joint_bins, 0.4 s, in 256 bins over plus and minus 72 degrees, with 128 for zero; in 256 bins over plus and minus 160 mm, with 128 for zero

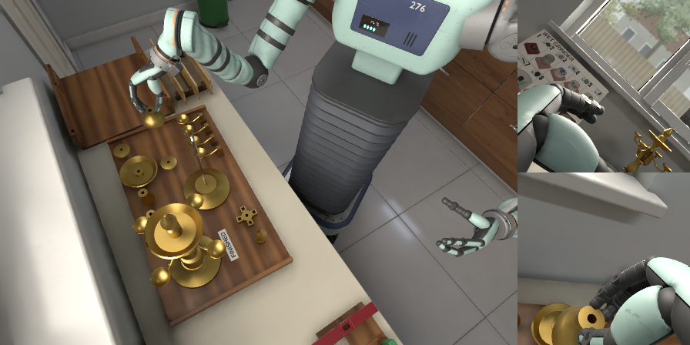R joints 37 12 25 111 35 -131 90, 523 -401 265, 31 17 -93, 48 -88 0, 18, tips 13 23 104, 19 54 106, 3 53 105. L joints -2 74 -25 107 20 42 107, 415 291 250, 17 -98 9, -98 -18 -9, 81, tips 13 10 103, 18 -89 104, 3 -89 105. Torso joints 284. Camera 807 71 829, -43 -24 -87, -53 85 2

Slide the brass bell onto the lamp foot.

150 115 125 130 133 98 136 10 128 128 128 128 128 128 128 128 128 128 128 128 128 128 128 128 255 128 128 128 128 128 128 128 128 128 128
